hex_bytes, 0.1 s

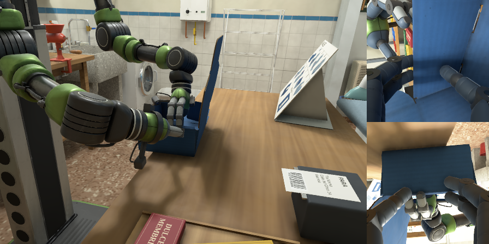R -47 265 598, 19 46 87, -98 1 20, 45, tips 0 -31 146, 12 30 147, -12 31 147. L -12 279 643, -8 39 -92, 10 92 38, 32, tips 0 25 145, 12 -24 147, -12 -24 147. Base. Camera 1206, 1 37 93, 100 -3 0

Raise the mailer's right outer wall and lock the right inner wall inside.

8008008008008008000008006BE79480092C7948009357A1800800800800800800DC6800800800800800800800800800800800800
